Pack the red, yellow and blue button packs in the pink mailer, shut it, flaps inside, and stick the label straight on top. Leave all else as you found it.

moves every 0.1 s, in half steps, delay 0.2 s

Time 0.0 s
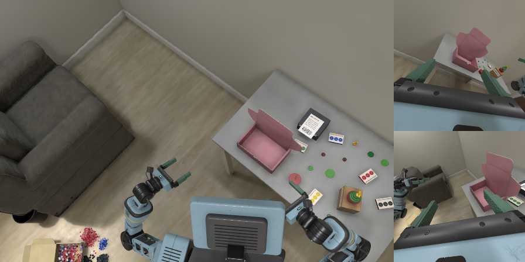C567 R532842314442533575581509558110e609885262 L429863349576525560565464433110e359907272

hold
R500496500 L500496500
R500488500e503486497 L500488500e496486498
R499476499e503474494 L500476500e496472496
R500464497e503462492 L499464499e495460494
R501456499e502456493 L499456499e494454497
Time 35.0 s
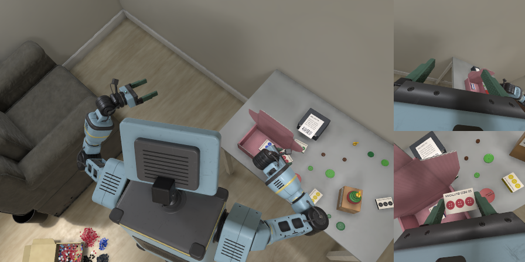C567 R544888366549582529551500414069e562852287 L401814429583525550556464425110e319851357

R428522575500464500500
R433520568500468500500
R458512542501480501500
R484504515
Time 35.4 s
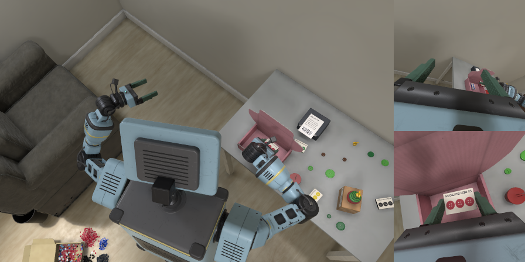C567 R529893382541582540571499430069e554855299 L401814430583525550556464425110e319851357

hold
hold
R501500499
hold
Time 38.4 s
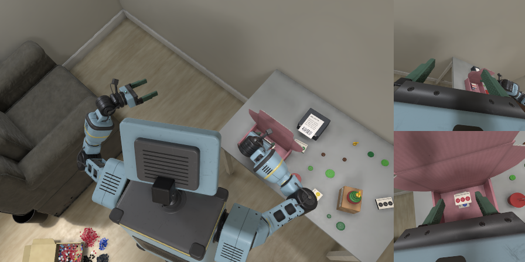C567 R527882384539582541573499432073e555852304 L401814430583525550556464425110e319851357

B504495479
B506492463
B508489450
B510487439
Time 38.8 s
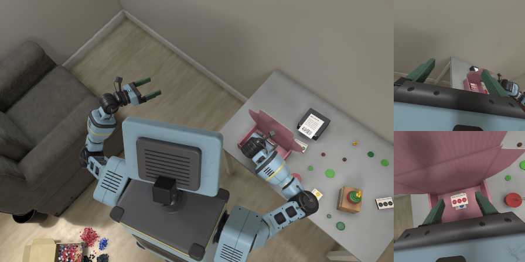C567 R534882379542582539569499428073e558852297 L411814432586525545551464422110e325851364

B511485432
B511484428
B511484428
B511485431
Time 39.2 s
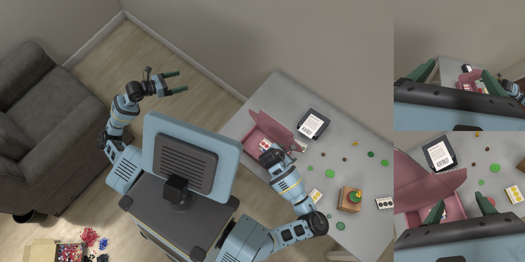C567 R558882359548582530554499416073e565852274 L447814435593525527535464414110e349851385

B510487438
B508489449
B506492462
B504495476
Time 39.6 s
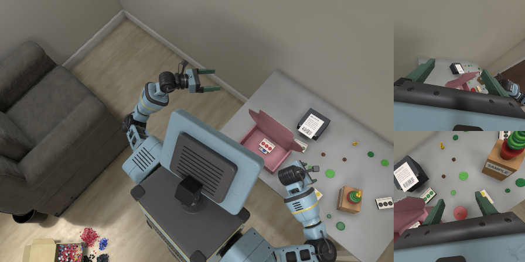C567 R576882336553582521537500407073e567852251 L482814431596525509518464409110e376851401

hold
hold
hold
hold
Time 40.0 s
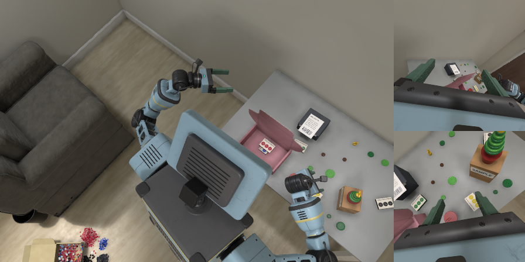C567 R579882330554582519533500406073e567852246 L489814430597525505514464408110e382851404

hold
R500504497500498500500
R498520483499488501500
R495540469499476501500
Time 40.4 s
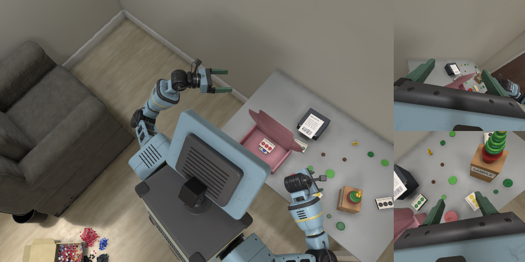C567 R579882330554582519534499406073e566852246 L489814430597525505514464408110e382851404

R497548462500470503500
R496548460500468503500
R496548460498468504500
R494550462497470503500
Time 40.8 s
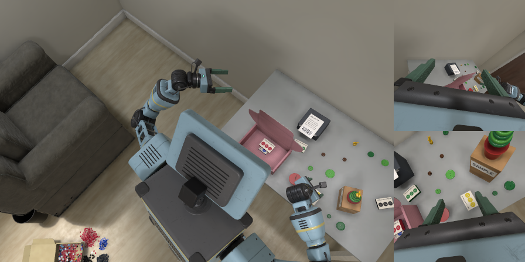C567 R578892323548583528552500414073e566850232 L489814430597525505514464408110e382851404

R494550462499470501500
R494546462500470503500
R498528474500482503500
hold
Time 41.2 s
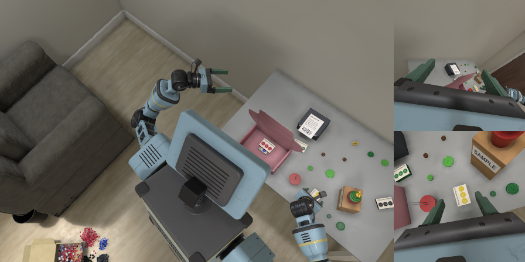C567 R577902315538585537570500428073e564847218 L489814430597525505514464408110e382851404

R499502501
hold
hold
hold
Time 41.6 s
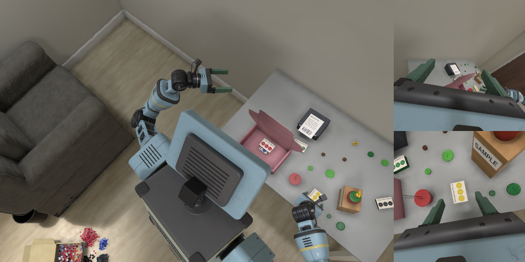C567 R577903314537585538571500430073e564846217 L489814430597525505514464408110e382851404

R507526510
R515552522
R516562526
R516554523
R514546517
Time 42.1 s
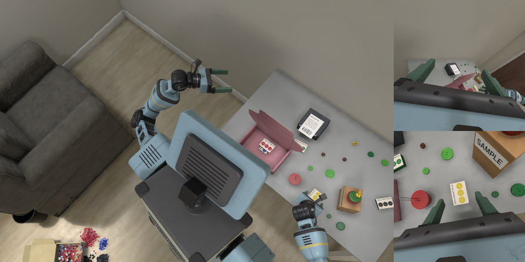C567 R579910317537585538571500430073e563850221 L489814430597525505514464408110e382851404

R511538512
R505524506
R501512501
hold
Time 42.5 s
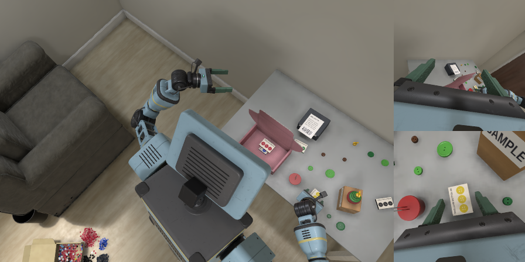C567 R581920320537585538571500430073e562854225 L489814430597525505514464408110e382851404

hold
R500500500500500500470
hold
hold
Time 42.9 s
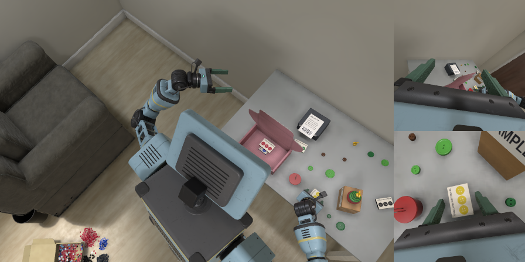C567 R581921320537585538571500430073e562854225 L489814430597525505514464408110e382851404

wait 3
R500500500500500500493
R500500500500500500504
hold
hold
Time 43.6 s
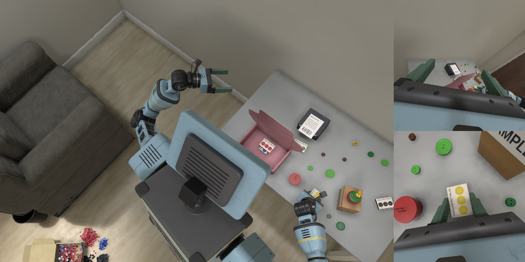C567 R581921320537585538571500430047e562854225 L489814430597525505514464408110e382851404

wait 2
R494458500 L501526501506508503488
R487416501 L501552504510516507476
R480396516 L500566506511518509500
R475400535 L501566504514518509486
R470404550499498501500 L503566506514520509500
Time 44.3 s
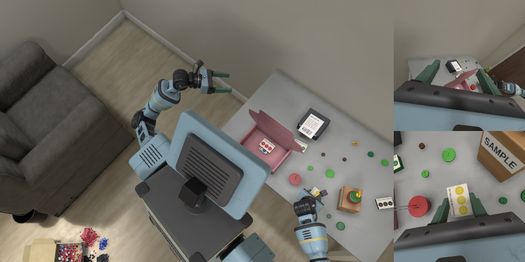C567 R579907321537585538571500430047e564850224 L489823430596529498507470405086e382853402

R466412557 L501564507511520509487
R454430568 L501564504511520509500
R442450576 L501564504512518510488
R434478581 L500564506512518510500
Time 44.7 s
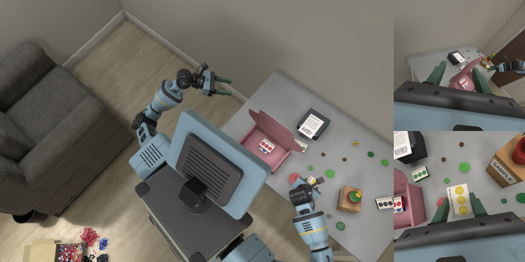C567 R571888333536585538572500431047e568848237 L489837431593535487494479402061e383855401

R429498585500498500500 L498564507514518509487
R426512585 L500564506514520509500e516510499
R426516582 L500564506511520509488
R426520582 L500564506511518509500
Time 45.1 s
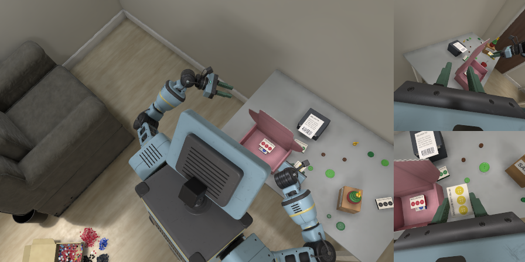C567 R556886351536585538573500431047e564853259 L489851432588543478482488402036e385857401

R426520582 L500564506512518510488
R426518582501498499500e445516587 L498562507514518509500
R426518582 L498564507514520509487
R426520582 L498566507512520510500
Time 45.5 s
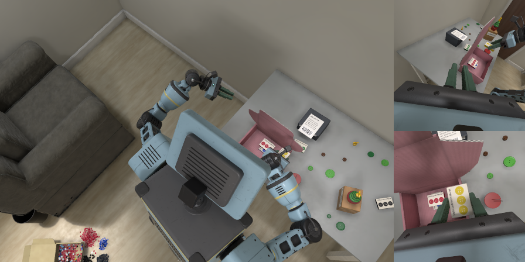C567 R541890369536585538573499431047e554856279 L489864434581551471469495405013e389857402

R432516577 L498558507511518509500
R456510547 L500536503507510504500
R484502515 L500512500
hold
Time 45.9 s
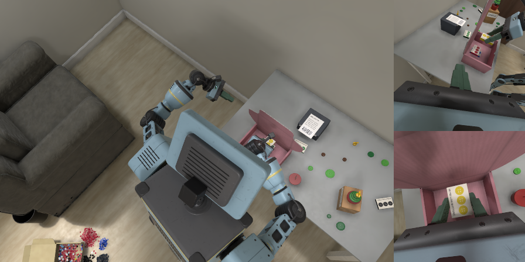C567 R527894384537585538573499432047e542856294 L489876435574557465458500409000e392858403

hold
hold
hold
L499500501
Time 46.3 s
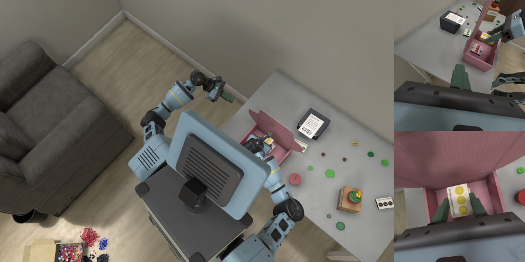C567 R527894383536585539573500432047e542856294 L489876435574557465458500409000e392858403

hold
hold
hold
R507532507
R514562515
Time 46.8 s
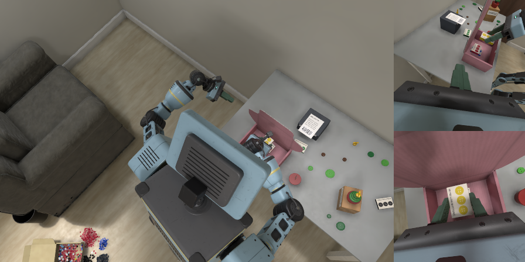C567 R527894383536585539573500432047e542856294 L489876435574557465458500409000e392858403

R512572516
R509562513501498501500
R505552509
R503542503 L506502500
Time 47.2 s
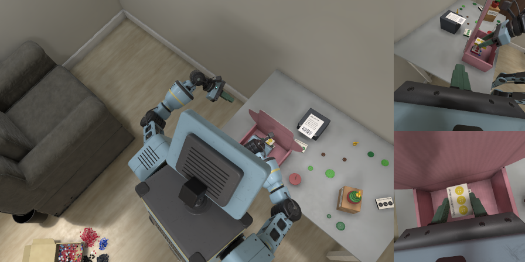C567 R530907387536585539573500432047e539859294 L489876435574557465458500409000e392858403

R500526500 L535508497
R500512500500500500540 L568516494
R500504500500500500540 L582518489501498501500
R499504499500500500540 L578518481
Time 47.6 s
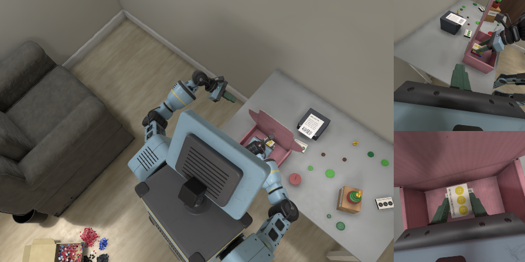C567 R530913387536585539573500432047e537861293 L496878434574557465458500409000e398859404

R497522494496500504540 L567516473
R495538494493500507500 L556514464e540520487
R496538496494500505500 L549512459
R497528497 L544510459
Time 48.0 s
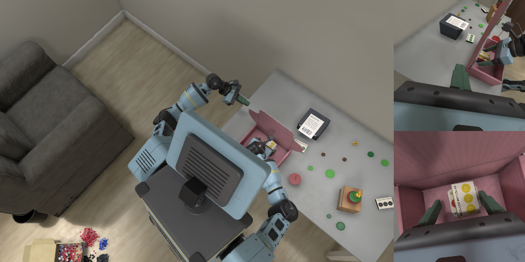C567 R529918386534587536573500432101e536861294 L511881429574558466458500409000e409862403

R499514499 L526506473
hold
hold
hold
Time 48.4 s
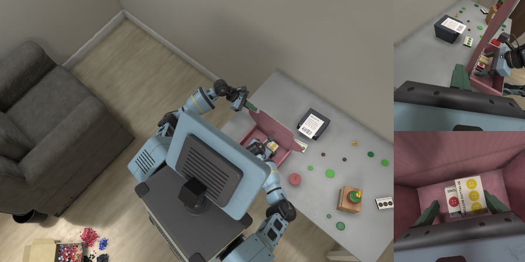C567 R529920386533587536573500432100e535862294 L517883423574558466459500409000e412865401

L481506491499500499500
L464510479
L460510466
L469504458
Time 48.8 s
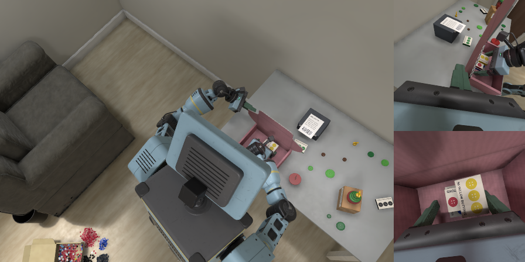C567 R529920386533587536573500432100e535862294 L514884421574557466459500409000e408865400

L482504448
L496502443
L513500444499502499500
L529496449e515518484
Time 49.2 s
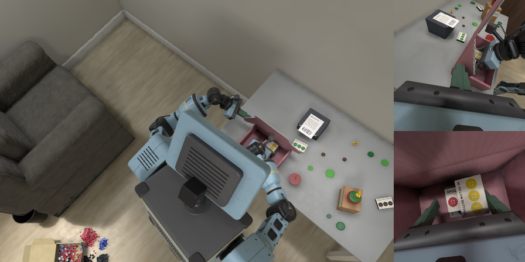C567 R529920386533587536574500432100e535862294 L509885411575558467459500409000e400867396

L540494455
L548494463
L554494479
L558496495
